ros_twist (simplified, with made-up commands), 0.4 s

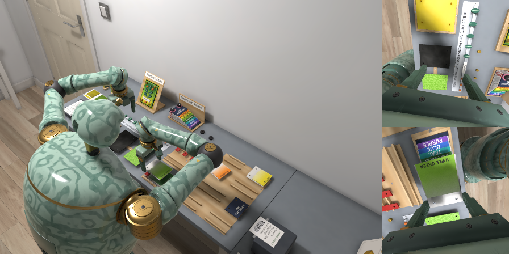R 385 49 72, 0 -1 -100, -100 0 0, 80. L 463 306 161, 1 0 -100, 99 -16 1, 88. Base. Camera -183 -674 1096, 56 49 -67, 66 -75 0

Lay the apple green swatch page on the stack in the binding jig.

right_twist: {linear: {x: 0.001, y: 0.000, z: -0.022}, angular: {x: 0.00, y: 0.00, z: 0.00}}
right_gripper: {position: 0.075}
left_twist: {linear: {x: 0.000, y: 0.000, z: 0.000}, angular: {x: 0.00, y: 0.00, z: 0.00}}
left_gripper: {position: 0.088}
cmd_vel: {linear: {x: 0.000, y: 0.000}, angular: {z: 0.000}}
